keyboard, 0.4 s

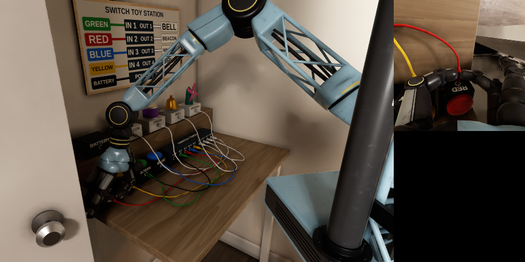R -268 493 683, -15 97 -21, -56 -26 -79, 3, tips 0 -15 159, 30 96 176, 0 11 161, -30 95 176. Base. Camera 528, 0 35 94, 100 0 0

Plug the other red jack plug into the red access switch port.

> a6 w4 x3
